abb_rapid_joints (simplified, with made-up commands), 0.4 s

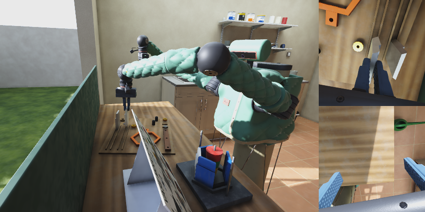R joints 132 80 -101 110 -72 116 -146, 568 -558 1175, 0 0 -100, 0 -100 0, 110. L joints 117 7 -112 83 119 -76 136, 789 -168 998, 0 0 -100, 93 -36 0, 9. Torso joints 530. Camera 991 786 1344, -37 -87 -32, -92 38 3
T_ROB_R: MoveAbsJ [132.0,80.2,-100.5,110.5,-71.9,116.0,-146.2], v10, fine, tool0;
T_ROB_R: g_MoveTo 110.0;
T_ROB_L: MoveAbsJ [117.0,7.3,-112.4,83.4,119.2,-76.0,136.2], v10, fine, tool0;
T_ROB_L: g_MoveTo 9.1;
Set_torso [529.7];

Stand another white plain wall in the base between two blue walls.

T_ROB_L: MoveAbsJ [117.3,7.3,-112.0,83.1,119.5,-76.7,136.1], v30, fine, tool0;
T_ROB_L: g_MoveTo 0.0;
